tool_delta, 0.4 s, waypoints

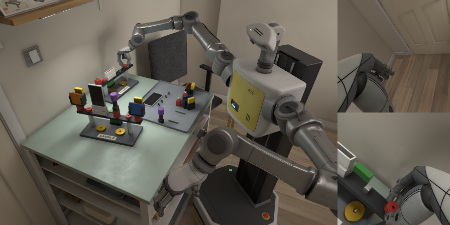R -292 735 1479, 0 100 0, -94 0 35, 18, tips 16 33 134, 26 67 135, 6 69 135, -11 44 67. L 27 638 416, 0 100 0, 93 0 38, 104, tips 9 10 133, 25 -112 135, 6 -113 135, -11 -113 131. Base. Camera 872, 0 61 79, 100 0 0

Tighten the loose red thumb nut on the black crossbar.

R500501499499500540485t506545476i496480491m499478489r500501496 L500500500 B501500500
